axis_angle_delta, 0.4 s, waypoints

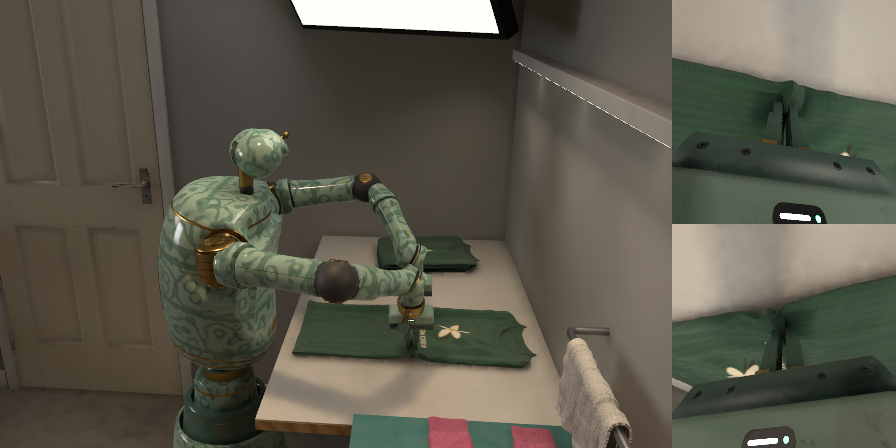R 544 -86 855, 4 26 -97, -100 1 -4, 7. L 548 124 855, 6 35 -94, 100 -3 5, 7. Base. Camera 522 -1575 1708, -11 94 -33, 99 11 -1

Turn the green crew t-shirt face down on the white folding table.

right position: 10.3 -0.2 11.6; rotation: -0.01 -1.00 0.01 26.9; gripper: 0.4
left position: 10.2 -0.2 11.7; rotation: -0.01 -1.00 -0.01 26.7; gripper: 0.5
base: 0.0 0.0 0.0
